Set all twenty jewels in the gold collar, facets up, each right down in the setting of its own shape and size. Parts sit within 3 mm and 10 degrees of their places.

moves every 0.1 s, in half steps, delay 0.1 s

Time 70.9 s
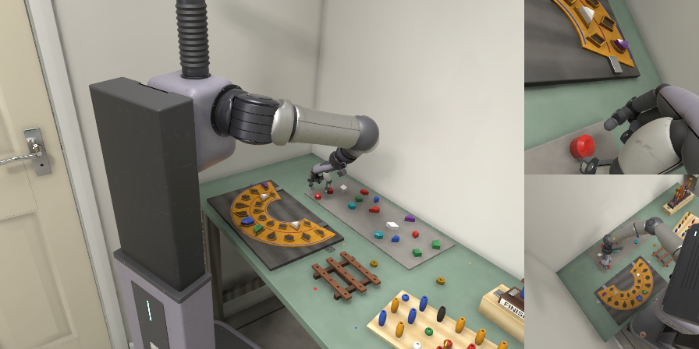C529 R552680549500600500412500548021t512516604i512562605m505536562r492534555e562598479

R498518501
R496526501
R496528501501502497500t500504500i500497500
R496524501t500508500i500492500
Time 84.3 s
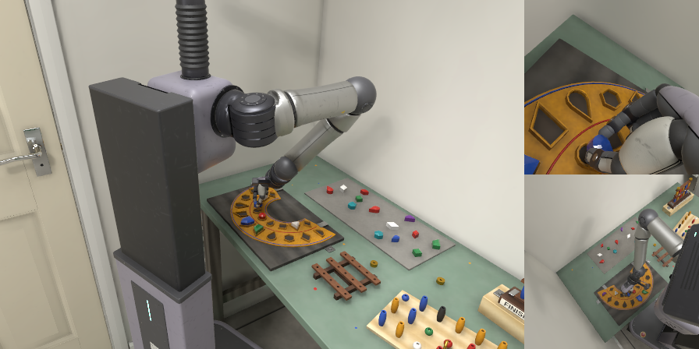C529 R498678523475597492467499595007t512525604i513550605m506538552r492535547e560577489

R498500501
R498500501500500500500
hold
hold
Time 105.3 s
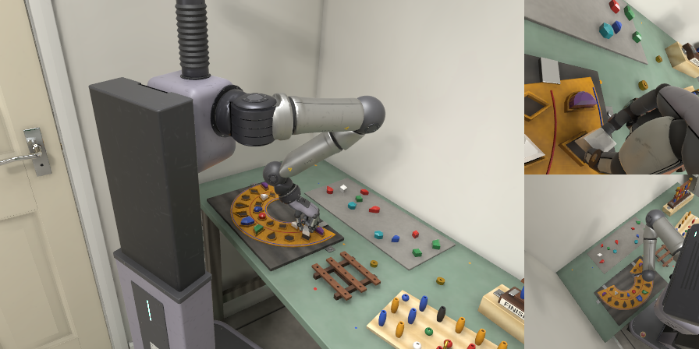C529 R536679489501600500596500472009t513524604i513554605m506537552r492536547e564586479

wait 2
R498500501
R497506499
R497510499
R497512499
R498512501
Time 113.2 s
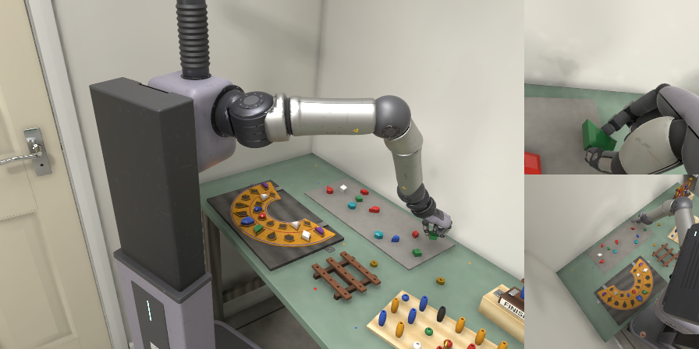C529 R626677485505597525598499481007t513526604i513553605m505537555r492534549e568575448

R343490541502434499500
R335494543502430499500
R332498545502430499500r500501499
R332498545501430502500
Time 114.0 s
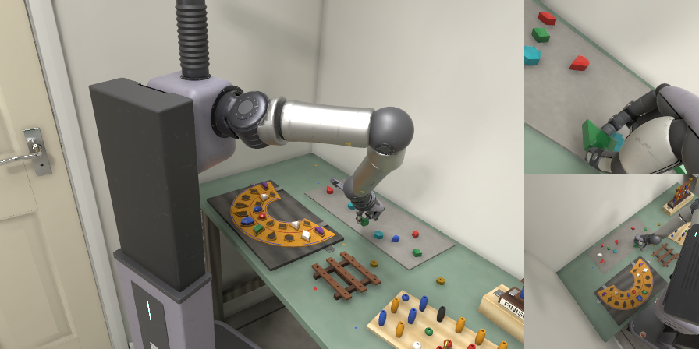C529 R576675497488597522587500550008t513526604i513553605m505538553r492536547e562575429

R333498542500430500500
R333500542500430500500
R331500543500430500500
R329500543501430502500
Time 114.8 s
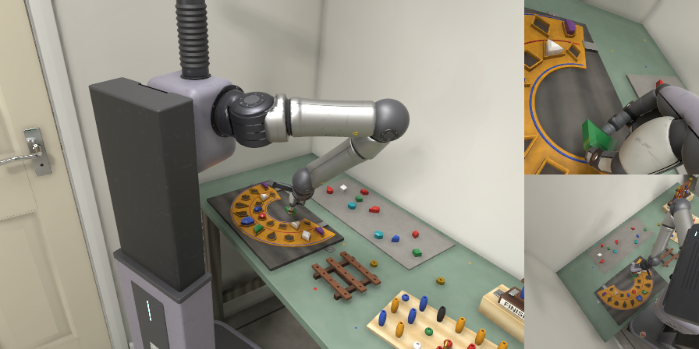C529 R523675510476597507527500596008t513526604i513553605m505538553r492536547e568578454

R340506540501436502500
R356510535501444502500
R389514526501456502500
R423514517501470502500
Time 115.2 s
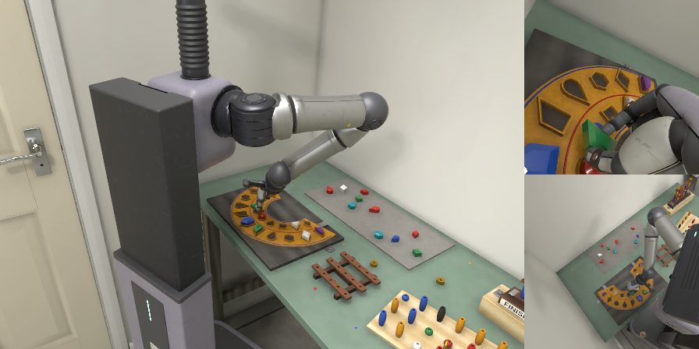C529 R497676516475597498492500600008t513526604i513553605m505538553r492536547e564583480

R457512510
R480510504500492500500
hold
hold
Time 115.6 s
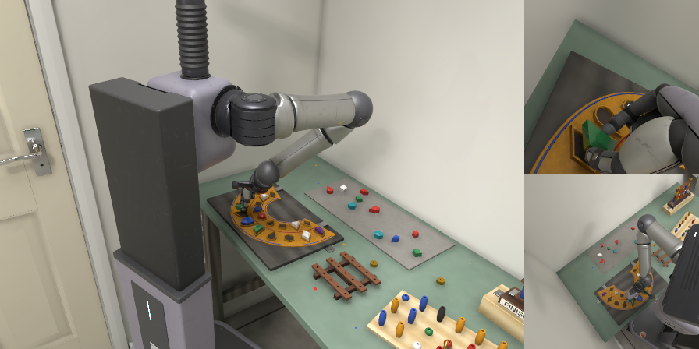C529 R488678518475597495479499598008t513526604i513553605m505538553r492536547e559586490

hold
hold
R498502501
R498506501502500499500
R497510499502498499500
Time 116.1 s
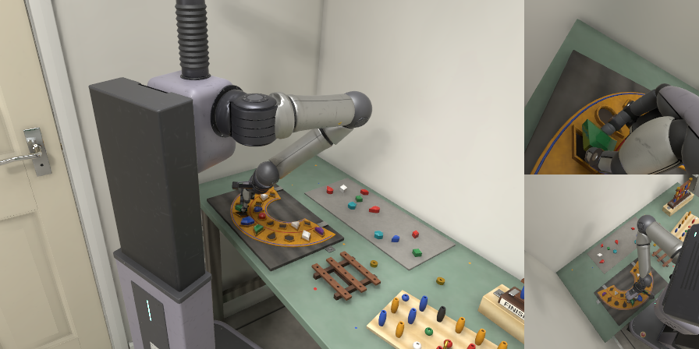C529 R488679518475597495478499598008t513526604i513553605m505538553r492536547e559586490

R497512499504498499500
R497514499
R498514501
R498514501
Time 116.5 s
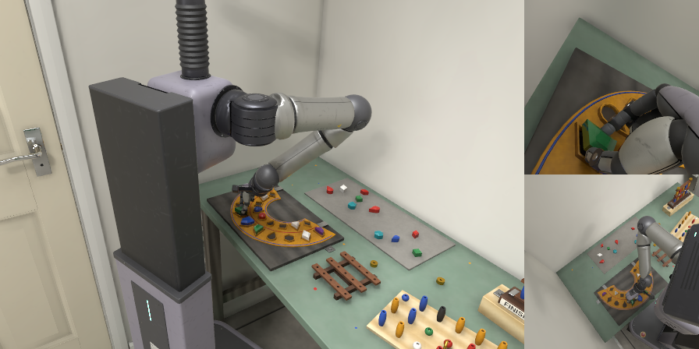C529 R487681518475597496478498597008t513526604i513553605m505538553r492536547e559588490

R498514501
R498510501
hold
hold
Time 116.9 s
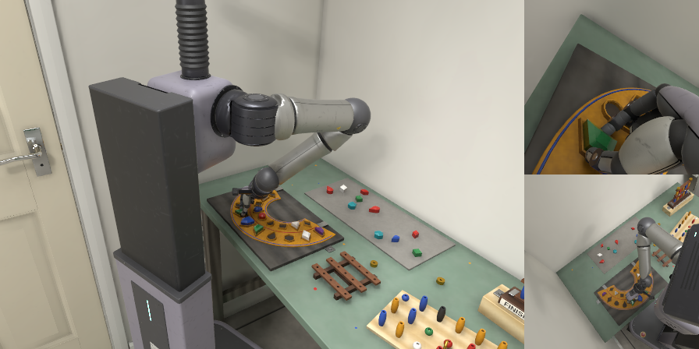C529 R487683518475597497478498597008t513526604i513553605m505538553r492536547e559591490

hold
Rt501506499i501494499
R500502500t500499500i500499500
Rt500498500i500501500e502506493
Rt500497500i500503500
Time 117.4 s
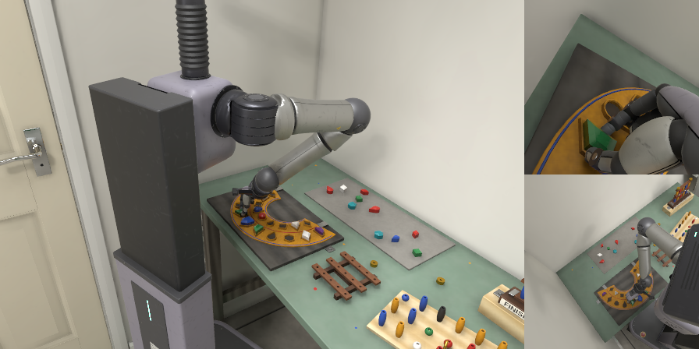C529 R487683518475597497478498597008t513525604i513554605m505538553r492536547e559591490

Rt500498500
Rt500498500
hold
hold
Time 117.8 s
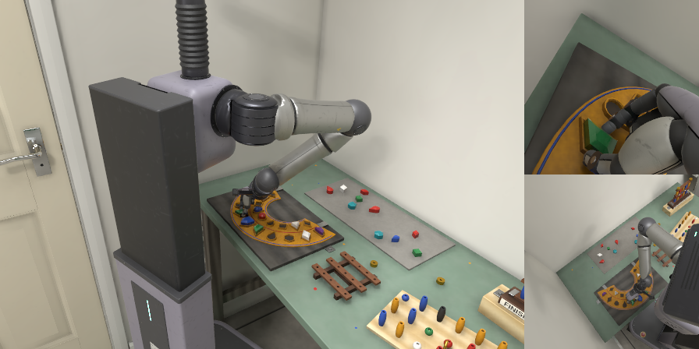C529 R488683518475597497477498597013t513522604i513557605m505538553r492536547e559591489

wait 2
R498498501
hold
R498492501
R498486501i500501500m500499502r500499502
R503476501t500499500m500500505r500498505
R508468504500504500500i500501500m500500505r500498506
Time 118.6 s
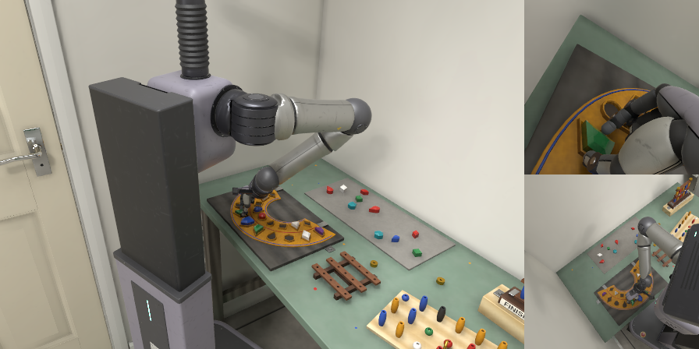C529 R488682518475597497478498597013t513522604i513557605m505537554r492536548e559590489

R531464511500510500500t500498501i500501500m500501504r500499505
R562466522500522500500m500501503r500500504
R598472535498534501500t500499500m500500502
R631480547498546501500m500500502e530456425
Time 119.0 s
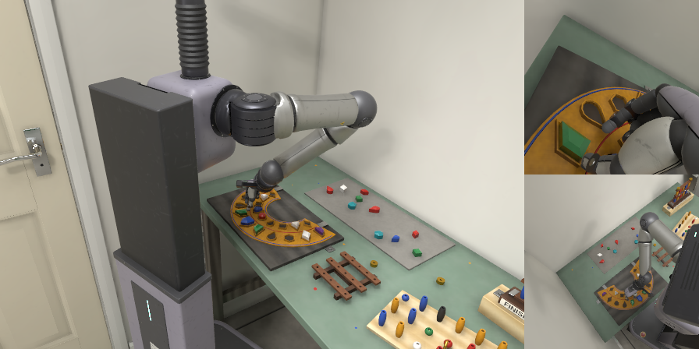C529 R494677520475597498484498599016t513520605i513559605m505538559r492534554e561585487

R653488555498552501500e529464417
R666494557500556500500e522472425
R671496560500558500500m500500501e514476445
R673498559500560500500e508480461
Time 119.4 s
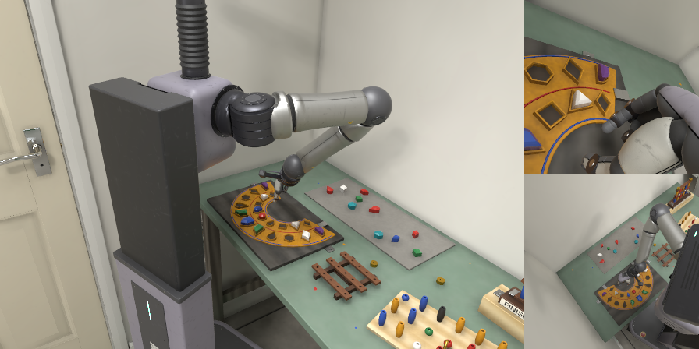C529 R517675529475597504512499599016t513520604i513559605m505538561r492534555e566578475

R672498562500560500500e504484480
R672498562500560500500m500499501e499488498
R672498562500560500500e496490514
R672496562500560500500e494492525
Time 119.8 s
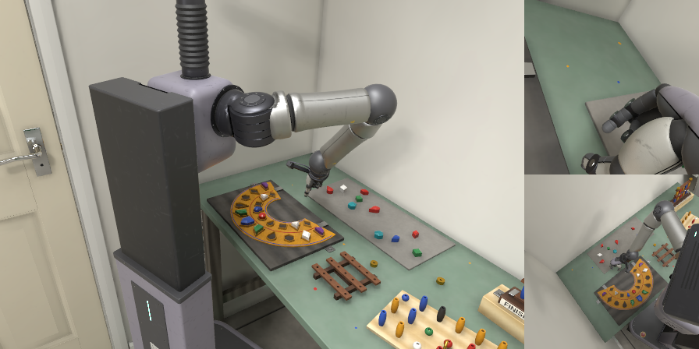C529 R545675539477597512544499590016t513520604i513559605m505537562r492534555e567576470

R671496560500560500500
R671500560499560498500
R664504558499558498500
R650510554499554498500
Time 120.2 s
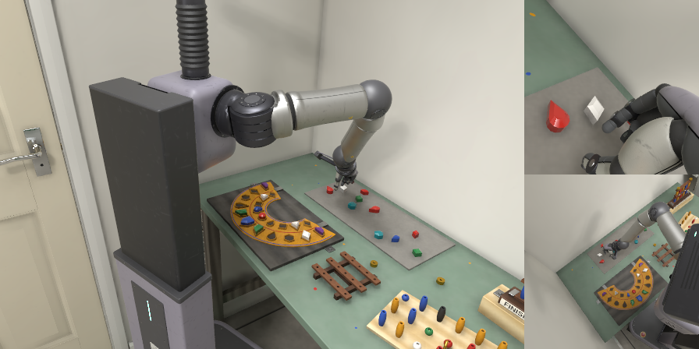C529 R573676549481597518571500571016t513520604i513559605m505536562r492534555e565575476

R622514546499544498500
R587518535499532498500
R552516523501520497500
R525514511
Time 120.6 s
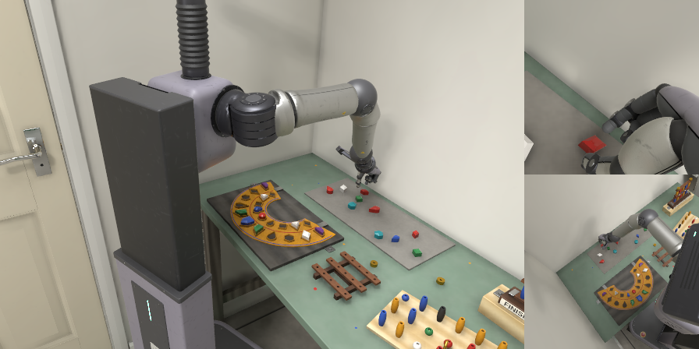C529 R593678556486597522585501552016t513520604i513559605m505536562r492534555e560578488

R509510503
hold
R498502501
hold
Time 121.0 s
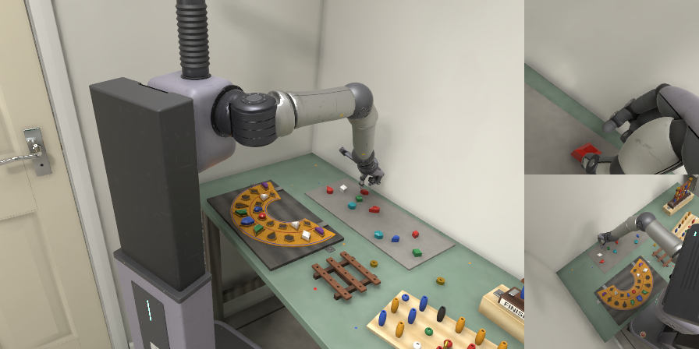C529 R595680557487597523587500550016t513520604i513559605m505536562r492534555e559581491

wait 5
R497496499
hold
hold
hold
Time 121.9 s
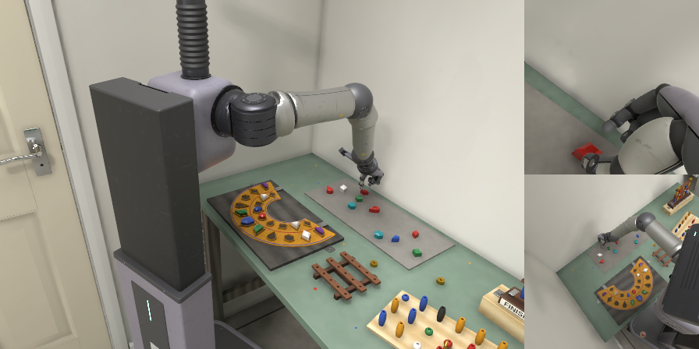C529 R595680557487597523587500550016t513520604i513559605m505536562r492534555e559581491

R496508499500502500500
R496518499500504500500
R496526499500506500500
R497528499t500504500i500495500
R497524499t500510500
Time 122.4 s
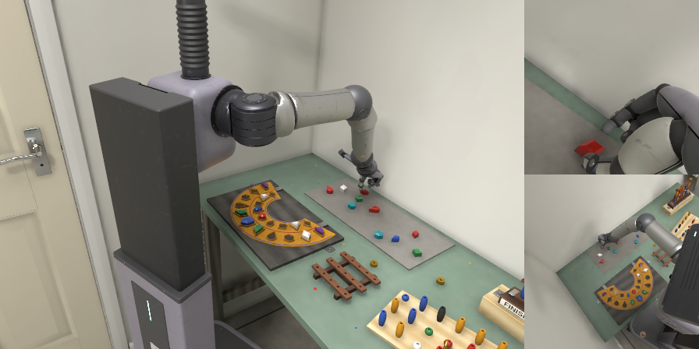C529 R595682556488597523587500549016t513520604i513559605m505536562r492534555e559583491

R498516501i500494500
R498508501t500504500i500494500
Rt500499500i500498500
Rt500504499i501494498
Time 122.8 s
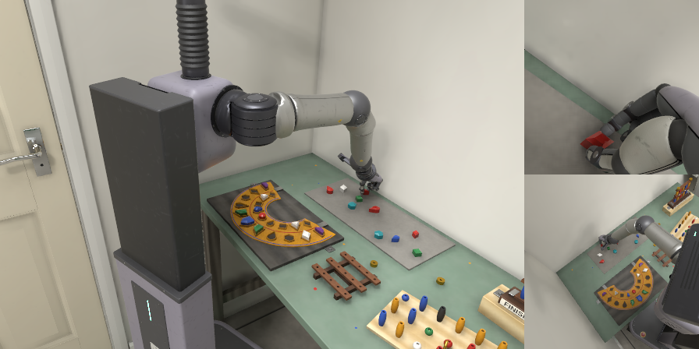C529 R595686556488597523588500548006t513527604i513554606m505536562r492534555e558586492

Rt501510497i502491497m500500497r500500498
Rt501513496i502489496
Rr500500498
Rt501513496i501488496m500500497r500500498
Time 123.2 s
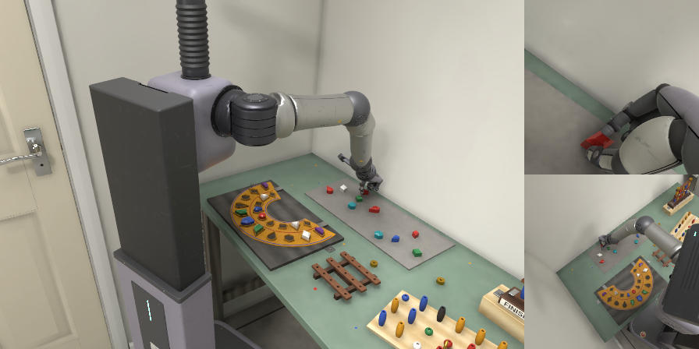C529 R595686557488597523588500548004t513527604i514551605m505537560r492534554e558587492

Rr500500498
Rm500500497r500500498
R497486499m500500497r500500498
R496474499
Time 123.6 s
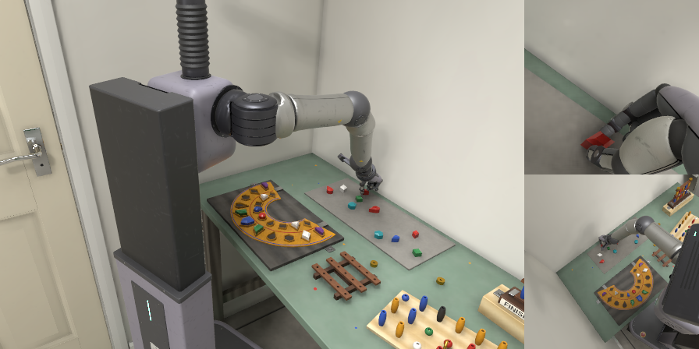C529 R595686556488597523588500548004t513528604i513551605m505537557r492534551e558587492

R489458499500502500500m500500498r500500498
R479450499500504500500
R448450496500510500500m500501498r500501498
R413456491500516500500e502442493
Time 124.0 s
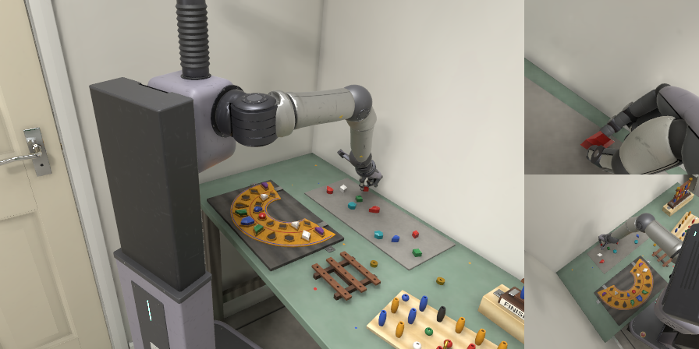C529 R594681556488597523588500547004t513528604i513552605m506537554r492534549e559581492

R374468487498524501500e497452499
R345478483498530501500r500501499
R326488483498534501500
R319494481500534500500
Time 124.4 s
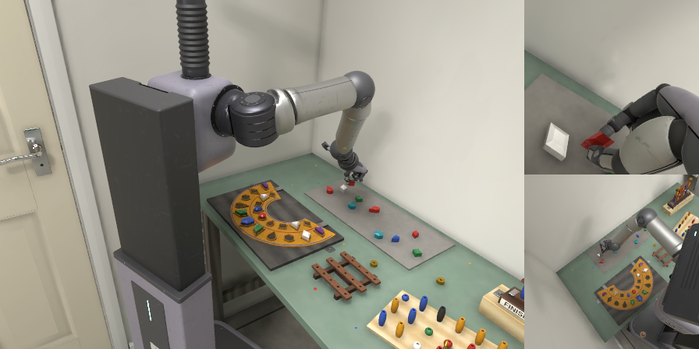C529 R577676555490597524593500536004t513528604i513552605m506538553r492535548e559573491

R315498481500534500500
R314500479500534500500
R315500481500536500500
R319502480500536500500
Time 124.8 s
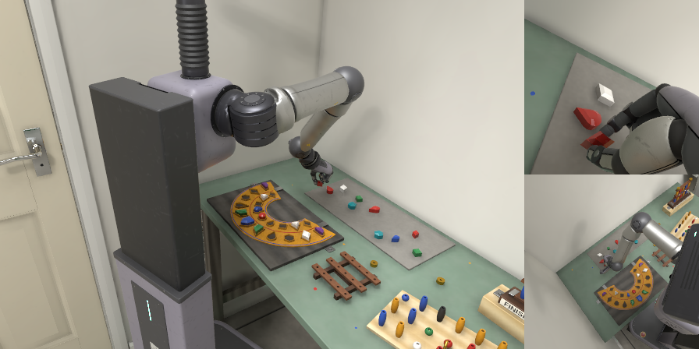C529 R549675552495596526598500518004t513528604i513552605m506538553r492536547e553573499

R330506482498534501500
R347510483498530501500
R382514488498522501500
R419514491500514500500
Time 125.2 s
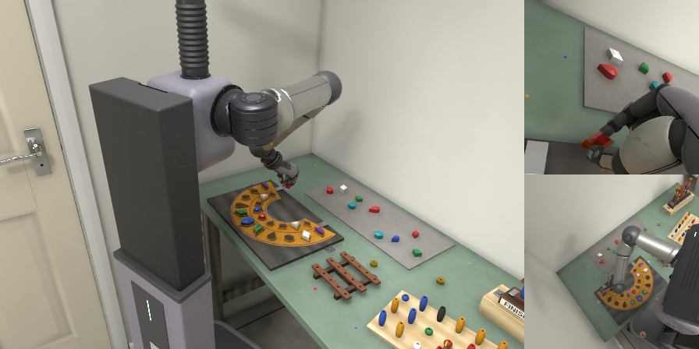C529 R522676549500597526600500499004t513528604i513552605m506538553r492536547e541580511

R456514495500508500500
R480510496
R493506498
hold
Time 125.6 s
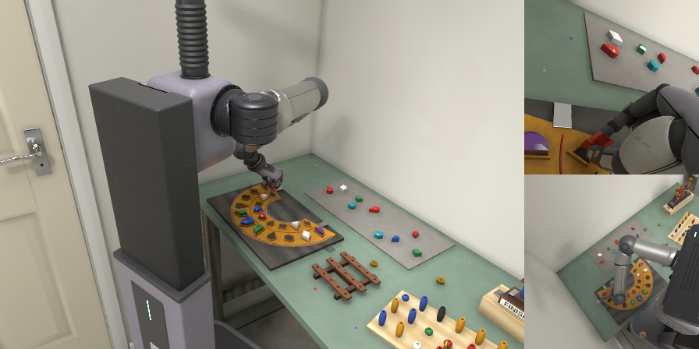C529 R512678548502597526600500492004t513528604i513552605m506538553r492536547e535585515

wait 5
R500500500
hold
hold
R500502500
R500506500499500498500
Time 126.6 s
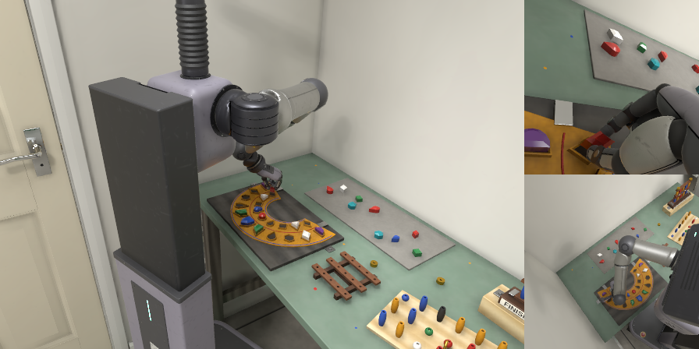C529 R512679548502597526600501492004t513528604i513552605m506538553r492536547e535586516

R500510500
R500512500501498497500
R500512500
R500514500
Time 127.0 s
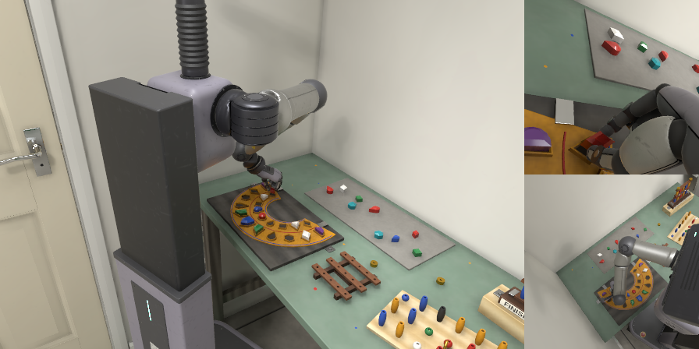C529 R512680548502597526600500492004t513528604i513552605m506538553r492536547e535587516

R498514501
R497514499
R497510499
hold
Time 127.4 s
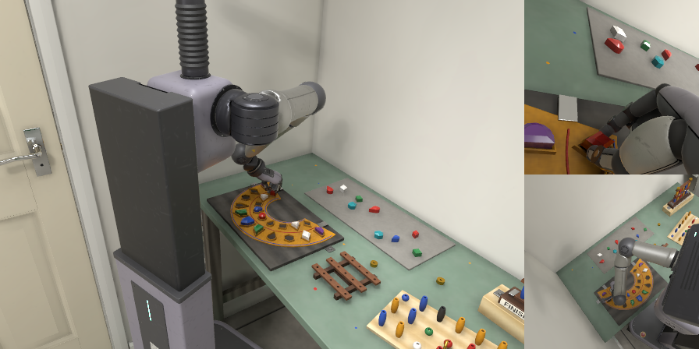C529 R512682548502596526600499493004t512528604i513551605m506538553r492536547e534588516

R500502500
hold
Rt503513496i502489496
hold
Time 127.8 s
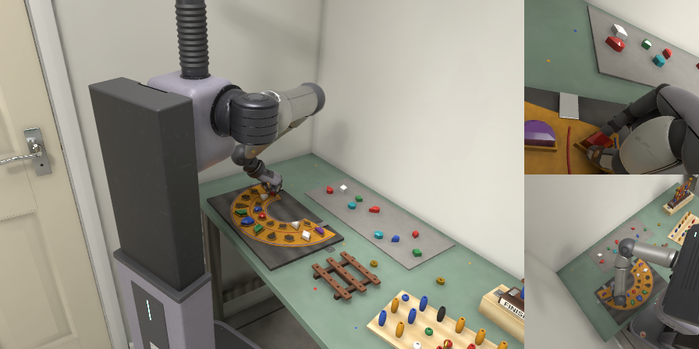C529 R512683548502596526600499493004t512528604i513551605m506538553r492536547e534589516

hold
Rt501506498i501494498
Rt499500500i499500500
Rt500498500i500501500
R498502501t500497500i500503500
Rt500496500i500503500
Rt500497500i500503500
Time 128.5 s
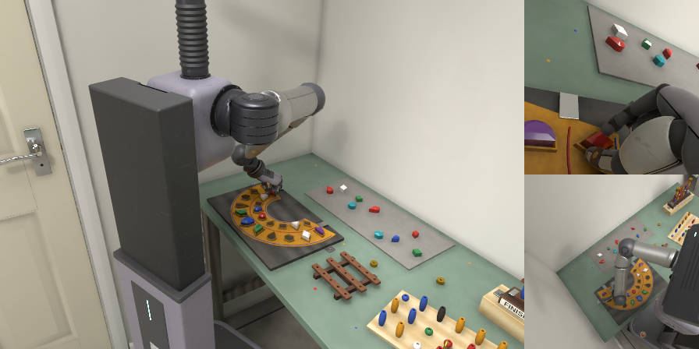C529 R512683548502596526600499493008t513526604i513554605m506538553r492536547e534589516

hold
Rt500499500m500499502r500499502
Rt500499500m500499505r500499504
Rr500498505
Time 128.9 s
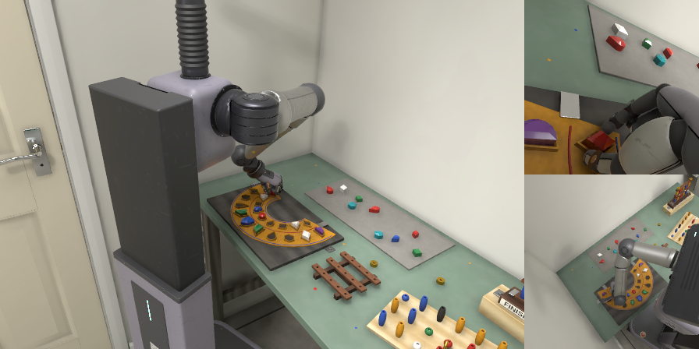C529 R512683548502596526600499493012t513523604i513556605m506537554r492535548e534589516

R500496500m500500505r500499505
Rm500500502r500499504
R500492500m500500502
R499486498m500500502r500500502
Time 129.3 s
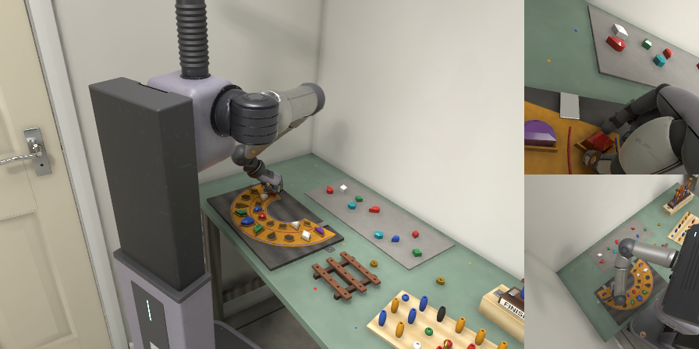C529 R512683548502596526600499493012t513522604i513557605m506537559r492534554e534589516

R504476499e513488494
R510466499497498499500m500500502
R535464499496498499500t500496500i500504500m500500502
R571464498492494501500
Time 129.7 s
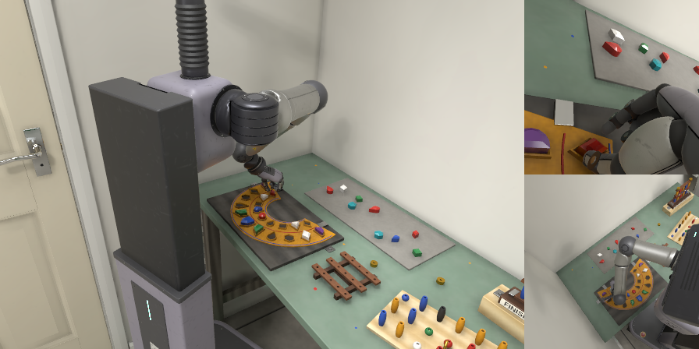C529 R513680548503597526600499493012t513522604i513557605m506536561r492534556e535587515

R614472496488492502500
R652480496485488501500
R678488496484488501500
R692492494481486500500
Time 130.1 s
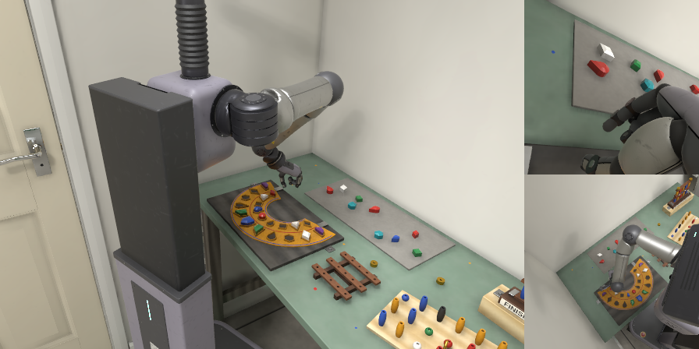C529 R531676548501598519600499498018t513519604i513561605m506536562r492534556e544579509

R696496495481486500500
R698498494480484498500
R690504495480486498500
R676508493482486497500e529516461
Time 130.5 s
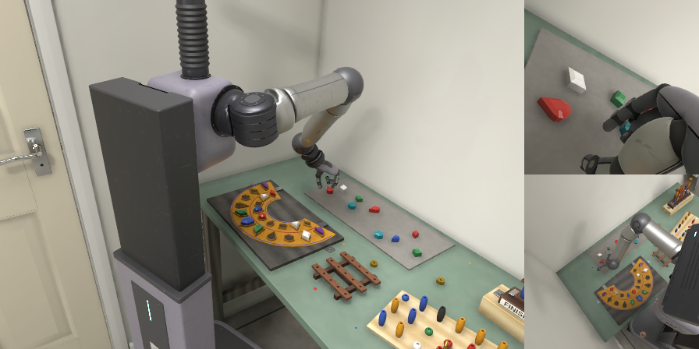C529 R562676547500600509600500506018t513519604i513561605m506536562r492534556e554573498

R645514494485488499500
R606518495
R565518498493494498500
R531514498
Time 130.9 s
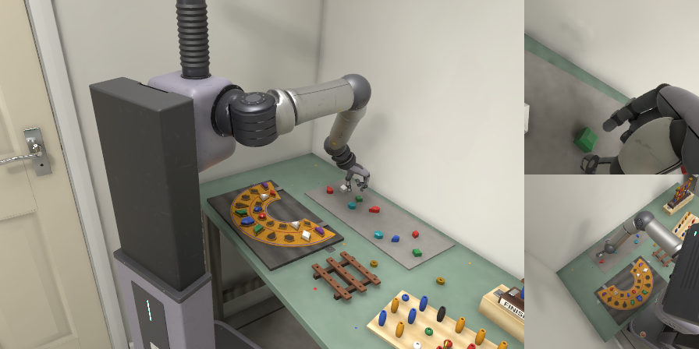C529 R585678546499600501599500512018t513519604i513561605m506536562r492534556e557576493

R511508501
R500504500
hold
hold
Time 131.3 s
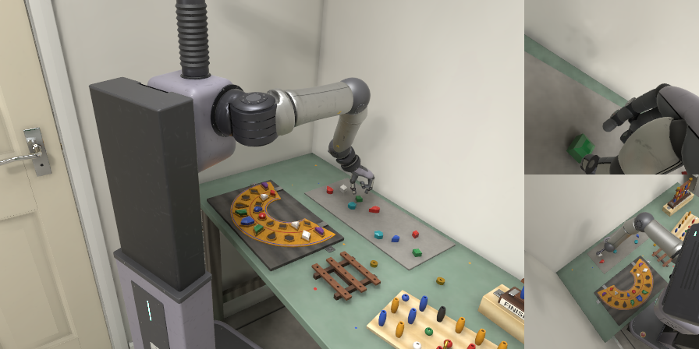C529 R588680546500600500599500513018t513519604i513561605m506536562r492534556e557579494

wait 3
R496496501
hold
hold
R496508499
R496518499
R496526499
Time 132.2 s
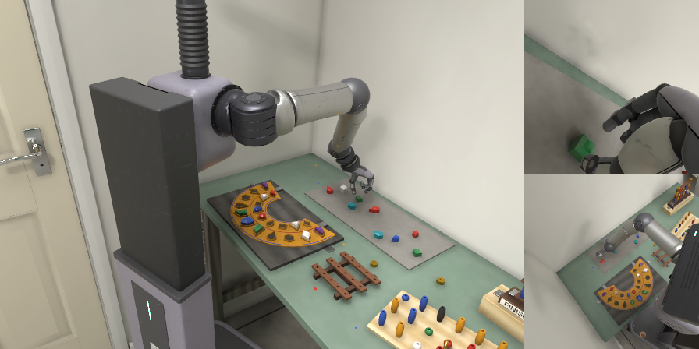C529 R587680546500600500599500513018t513519604i513561605m506536562r492534556e557579494

R496528501t500504500i500496500
R496524499t500505500i500490500
R498516501i500495500
Rt500504500i500495500
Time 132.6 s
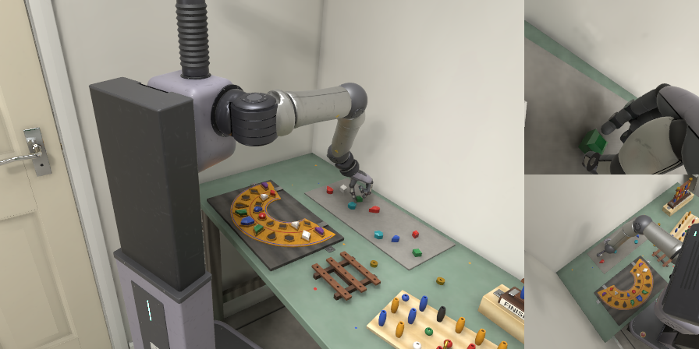C529 R587685546500600500599500513011t513522604i513555605m506536562r492534556e557582495

R498504501t500503500i500497500
Rt500504500
Rt500503499i500496498
Rt501507498i502491497m500500498r500500498
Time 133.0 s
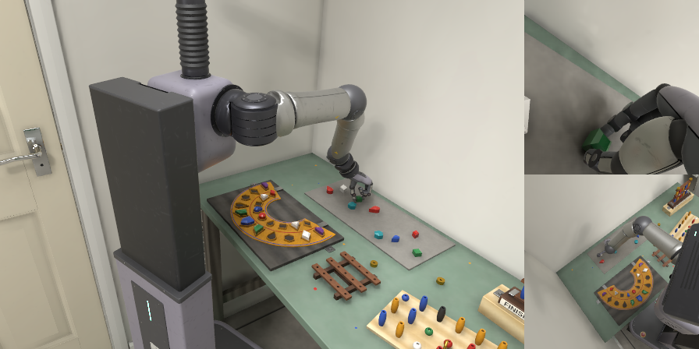C529 R587686546500600500599500513008t513524605i513553606m506536562r492534556e556584495

Rt501512496i502487495m500500497
Ri502489496r500500497
Ri502489496m500500497
R497496499r500500498
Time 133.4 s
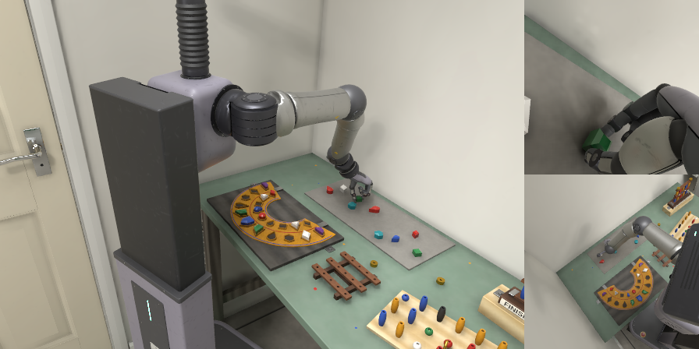C529 R587686546500600500599500513007t513525604i513551605m506537560r492534553e556584495

R497486499m500500497r500500498
R496472499500498500500
R489458499500496500500m500500497r500500498
R476450497500492500500
